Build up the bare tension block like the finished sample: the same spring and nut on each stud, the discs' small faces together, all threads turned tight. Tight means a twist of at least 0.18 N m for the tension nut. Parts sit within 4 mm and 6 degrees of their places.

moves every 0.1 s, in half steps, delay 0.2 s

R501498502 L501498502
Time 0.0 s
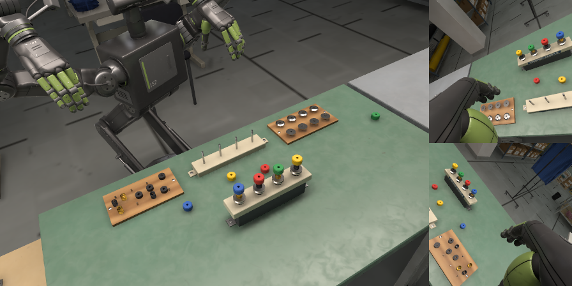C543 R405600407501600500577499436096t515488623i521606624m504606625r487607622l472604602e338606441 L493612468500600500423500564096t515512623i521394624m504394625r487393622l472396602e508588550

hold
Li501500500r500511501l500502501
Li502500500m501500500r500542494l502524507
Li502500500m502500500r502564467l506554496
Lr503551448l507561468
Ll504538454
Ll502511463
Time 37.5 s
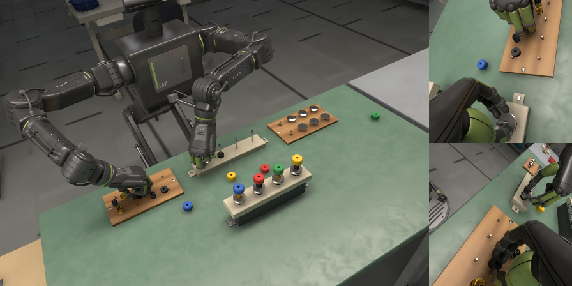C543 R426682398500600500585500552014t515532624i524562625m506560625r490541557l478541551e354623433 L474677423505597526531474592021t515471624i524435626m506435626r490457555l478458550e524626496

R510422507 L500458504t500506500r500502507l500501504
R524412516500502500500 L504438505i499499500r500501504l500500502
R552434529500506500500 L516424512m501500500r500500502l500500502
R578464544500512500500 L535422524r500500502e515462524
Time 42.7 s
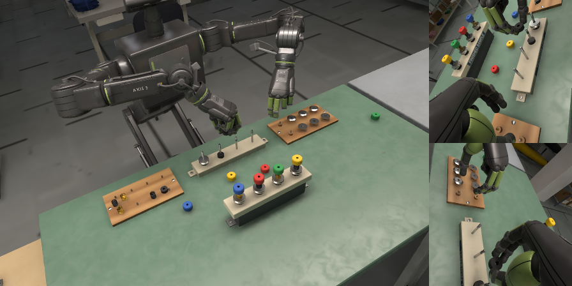C543 R494660436501600500599499487014t515532624i523561625m506560625r490543556l478542551e394615426 L535665463501600508530492595040t515481624i523426626m507426626r490460566l479461560e561631553

hold
R499498503
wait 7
R499498503
hold
hold
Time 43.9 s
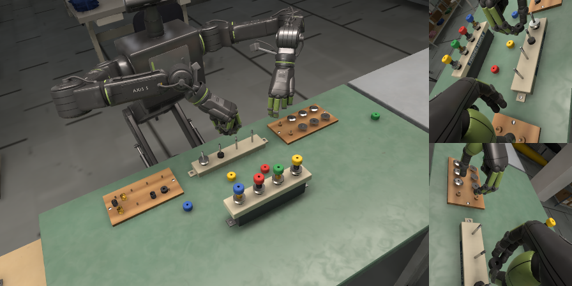C543 R494660436501600501599499487014t515532624i523561625m506560625r490543556l478542551e394615426 L535665463501600508530492595040t515481624i523426626m507426626r490460566l479461560e561631553

hold
B500504500
B502515500
B503528500
Rt503516495i499490496m500494498 L507500506 B504534500
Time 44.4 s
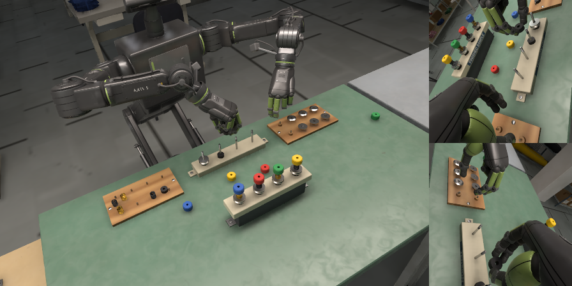C543 R495659437502600501599498487014t515532624i523561625m506560625r490543556l478542551e396615427 L536665464501600509530491595040t515481624i523426626m507426626r490460566l479461560e563631555

B504529500
B502515500
hold
hold
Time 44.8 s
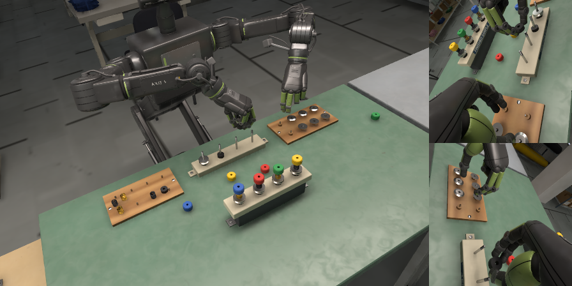C543 R508660444500600500599500487014t515532624i524561625m507560625r490543556l478542551e407615432 L549665470500600508530492595040t515481624i523426626m507426626r490460566l479461560e573631560

hold
hold
hold
hold
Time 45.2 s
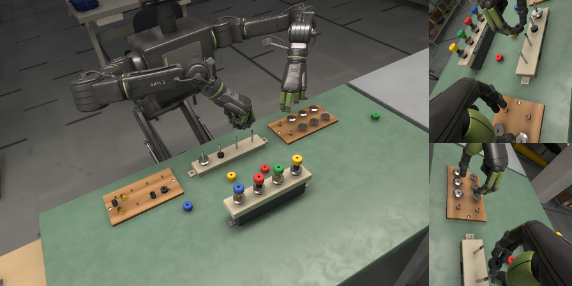C543 R505659442502600501599498486014t515532624i524561625m507560625r490543556l478542551e406615432 L546664469502600509530491595040t515481624i523426626m507426626r490460566l479461560e573631559

hold
hold
R487498495
R480500489e481494502
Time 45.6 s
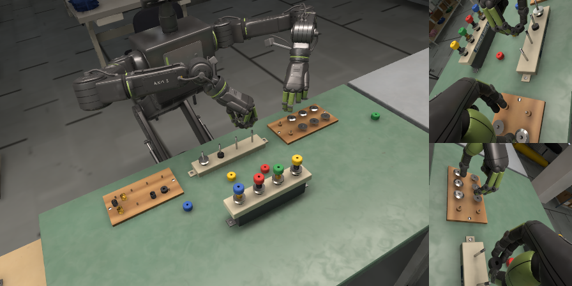C543 R506660443501600501599499487014t515532624i524561625m507560625r490543556l478542551e406615432 L547665470501600508530492595040t515481624i523426626m507426626r490460566l479461560e573631560

R476500484e476484506
R474498485e475482507
R481498491e483486505
R489498496e492488506
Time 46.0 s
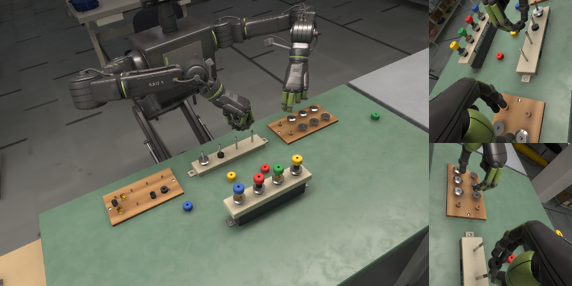C543 R502660440501600501599499487014t515532624i524561625m507560625r490543556l478542551e401613433 L547665469501600508530492595040t515481624i523426626m507426626r490460566l479461560e573631560

hold
hold
hold
hold
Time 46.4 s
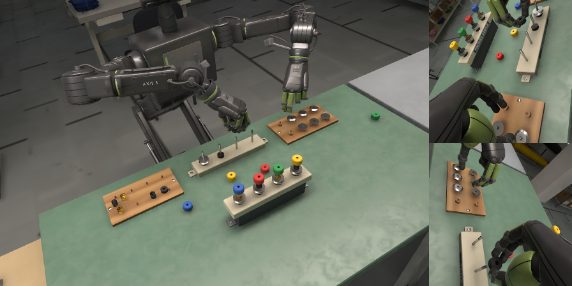C543 R501660439501600501599499487014t515532624i524561625m507560625r490543556l478542551e400611434 L547665469501600509530492595040t515481624i523426626m507426626r490460566l479461560e573631560

R498506501 L499504503498500501500
R498514501e501494502 L502510505
R498520501e502490504 L506520508496500500500
R499518503e502492504 L507526512492500501500
R499516503 L508532514492500501500
